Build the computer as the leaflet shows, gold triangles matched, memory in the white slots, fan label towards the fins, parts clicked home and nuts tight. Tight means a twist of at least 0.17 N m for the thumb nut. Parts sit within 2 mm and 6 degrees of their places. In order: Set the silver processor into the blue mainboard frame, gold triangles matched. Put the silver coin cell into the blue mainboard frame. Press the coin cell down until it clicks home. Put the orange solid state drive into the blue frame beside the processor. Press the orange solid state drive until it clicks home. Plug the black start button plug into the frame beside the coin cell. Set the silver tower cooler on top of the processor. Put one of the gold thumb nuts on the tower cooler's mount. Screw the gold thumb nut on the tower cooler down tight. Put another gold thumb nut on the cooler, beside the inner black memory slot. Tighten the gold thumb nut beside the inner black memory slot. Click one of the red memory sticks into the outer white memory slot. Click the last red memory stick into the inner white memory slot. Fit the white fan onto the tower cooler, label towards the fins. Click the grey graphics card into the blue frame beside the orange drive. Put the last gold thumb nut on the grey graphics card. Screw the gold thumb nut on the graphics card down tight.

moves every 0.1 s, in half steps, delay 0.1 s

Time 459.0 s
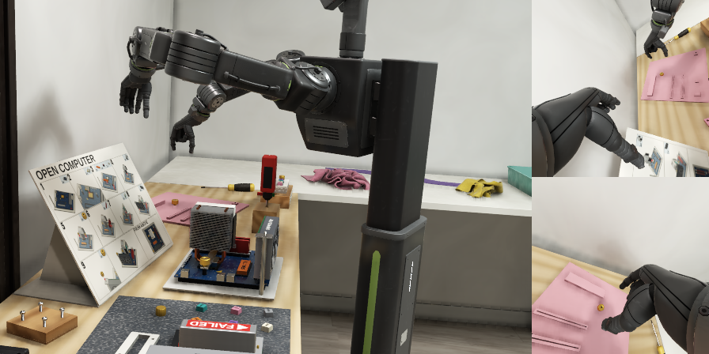C512 R435580714501600500416501555036t513506604i513574605m505537562r492533556l482533550e518510736 L418543633500600500547500412081t513510603i518411604m503410605r489410602l476412586e461506546

R480586569500504503500t500506500i500493500e492556496
R482590562i500495500
R486596554500504503500i500496500
R487600545t500503500
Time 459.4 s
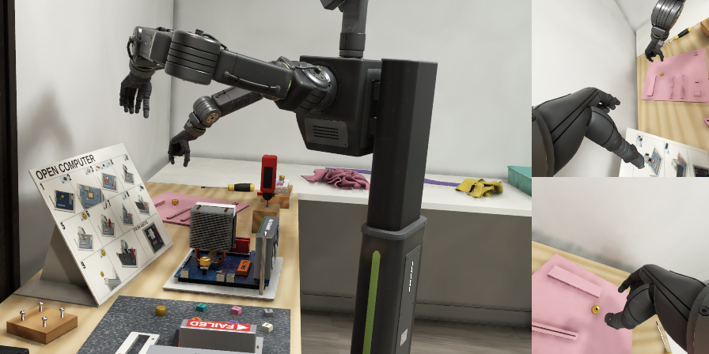C512 R431593724501600500417501556025t513513604i513566605m505537562r492533556l482533550e517519736 L418543633500600500547500412081t513510603i518411604m503410605r489410602l476412586e461506546

R493596533t501512498i501487498m500500499r500501499
R494586522t500501500i500499500m501500500
R500568513t500499500m500500501
R499552506m500500501
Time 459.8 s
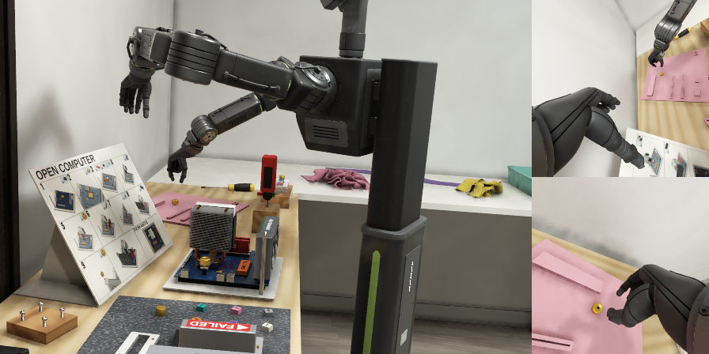C512 R429608730500600500418500557016t513519604i513559605m506536562r492534555l482533550e516530733 L418543633500600500547500412081t513510603i518411604m503410605r489410602l476412586e461506546

R502532503
hold
hold
hold
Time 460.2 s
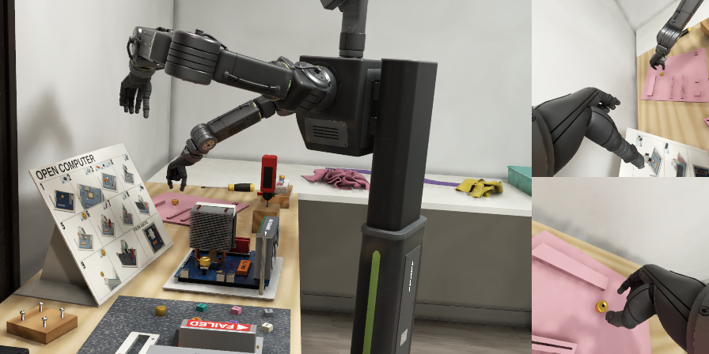C512 R429614730500600500418500557021t513516604i513562605m505536563r492534555l482533550e515535731 L418543633500600500547500412081t513510603i518411604m503410605r489410602l476412586e461506546

hold
R502510499e491504489
R500524497
R500538497
R502546499500502500500
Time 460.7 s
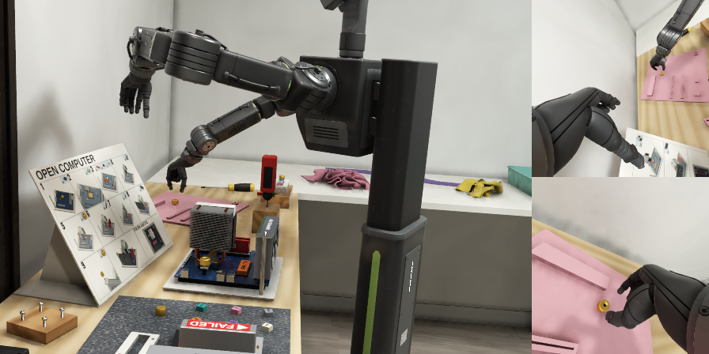C512 R429615730500600500418500557021t513516604i513562605m505536563r492534555l482533550e514535730 L418543633500600500547500412081t513510603i518411604m503410605r489410602l476412586e461506546

R502546499
R502542499
R503530500
R503520500
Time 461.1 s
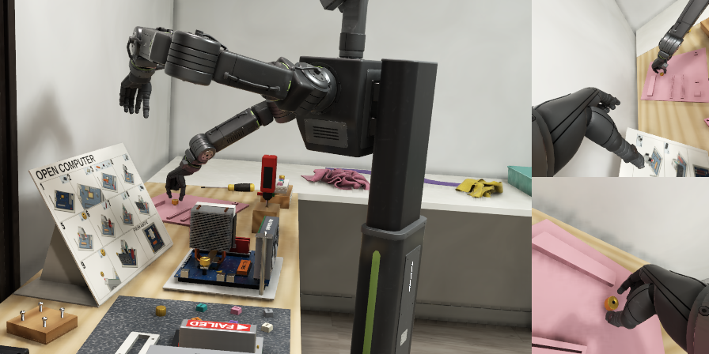C512 R428622730500600500418500558021t513516604i513562605m505536563r492534555l482533550e513541726 L418543633500600500547500412081t513510603i518411604m503410605r489410602l476412586e461506546

hold
hold
hold
hold
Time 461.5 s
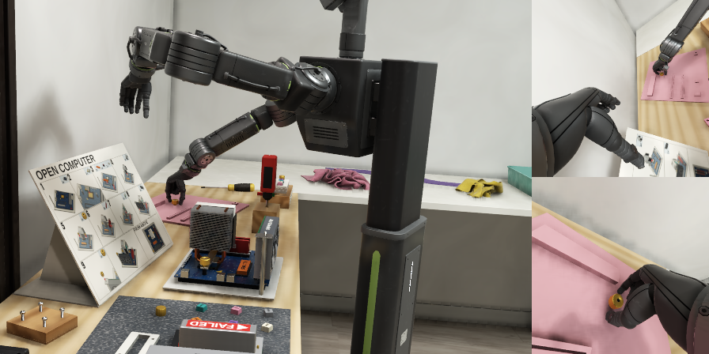C512 R428625730500600500418500558021t513516604i513562605m505536563r492534555l482533550e513543725 L418543633500600500547500412081t513510603i518411604m503410605r489410602l476412586e461506546

R504498499t500505500i500495500
hold
Rt500505500i500495500
Rt500504500i500495500
Rt500504500i500495500
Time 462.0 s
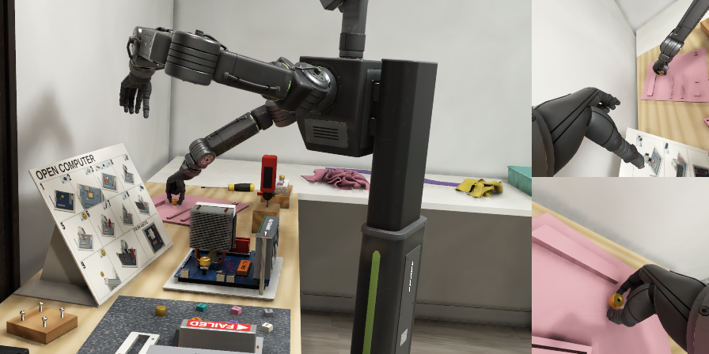C512 R428625730500600500418500558014t513520604i513558606m505536563r492534555l482533550e513543725 L418543633500600500547500412081t513510603i518411604m503410605r489410602l476412586e461506546

Ri500494500
Rt500504500i500498500
Rt500504499i500494498m500500499
Rt500510497i501489496m500500497r500500498l500500498
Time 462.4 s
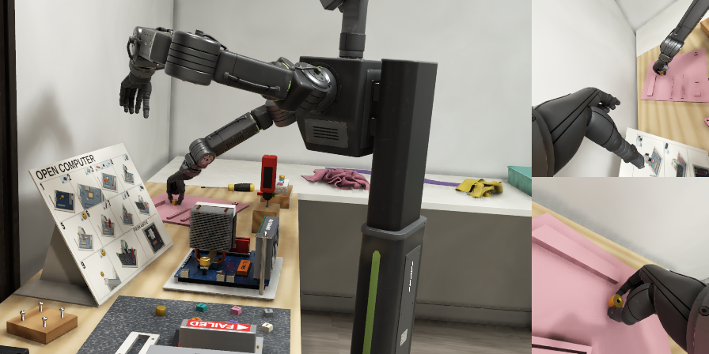C512 R428625730500600500418500558010t513522605i513554606m505536563r492534555l482533550e513543725 L418543633500600500547500412081t513510603i518411604m503410605r489410602l476412586e461506546

Rt501514495i502484494
Ri502486495m500500497r500500498l501500498
Rt502515496m500500497r500500498l501501498
Rr500500498
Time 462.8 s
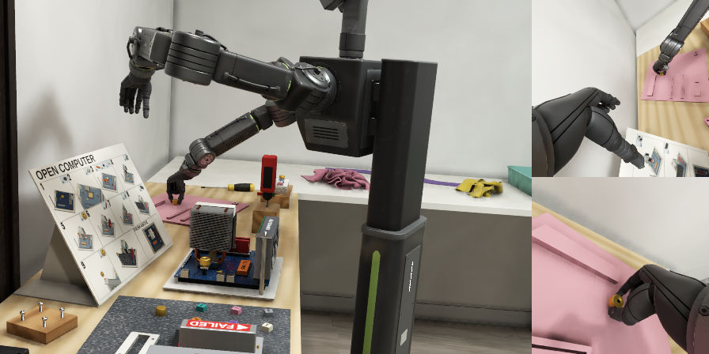C512 R428625730500600500418500558008t513524604i513553605m505537560r492534553l482533548e513543725 L418543633500600500547500412081t513510603i518411604m503410605r489410602l476412586e461506546

Rm500500497r500500498l500500498
hold
Rm500500497r500500498l500500498
hold
R503494500
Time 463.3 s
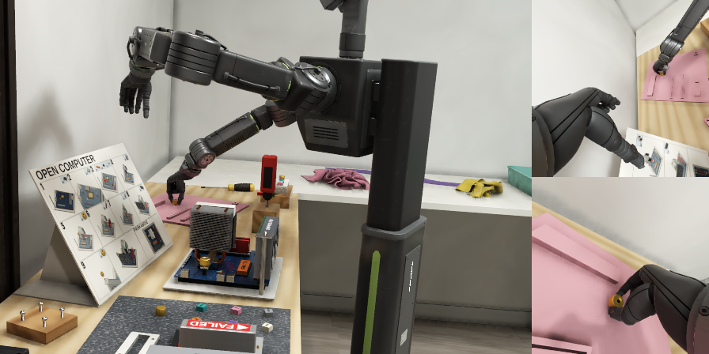C512 R428625730500600500418500558008t513524604i513553605m505537555r492534550l482534545e513543725 L418543633500600500547500412081t513510603i518411604m503410605r489410602l476412586e461506546

R503490500m500501498r500501498l500501498
R503480500
R503472500
R504456499
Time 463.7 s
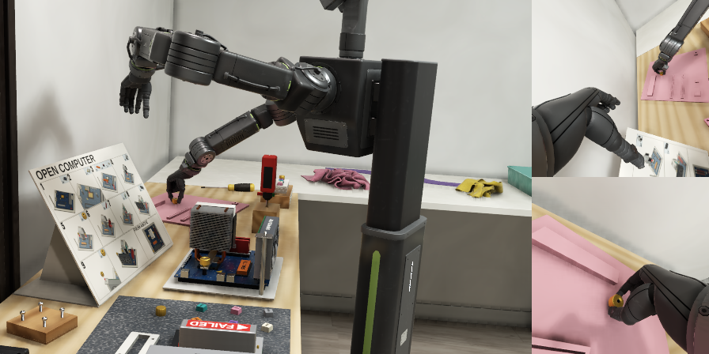C512 R428624730500600500418500558009t513524604i513553605m506538553r492535548l482535543e513542725 L418543633500600500547500412081t513510603i518411604m503410605r489410602l476412586e461506546

R505438494500498500500r499501499e503456523
R505414481500492500500e506436531
R509390463500484500500e511420537
R512374440500476500500e513414536
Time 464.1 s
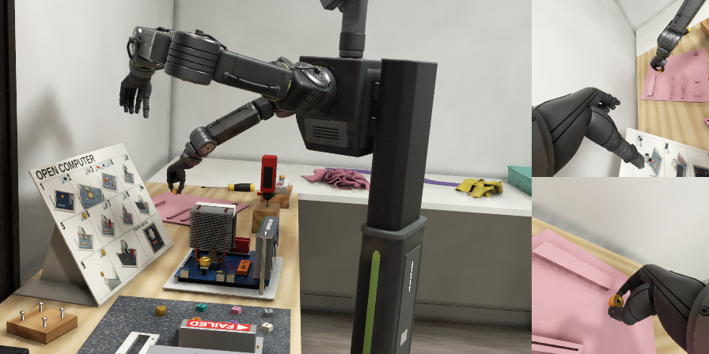C512 R429614728500600500417500556009t513524604i513553605m506538553r491536547l482535543e514536729 L418543633500600500547500412081t513510603i518411604m503410605r489410602l476412586e461506546

R514368421500468500500e512408529
R516372404500464500500
R518378390499462498500
R519388384499460498500
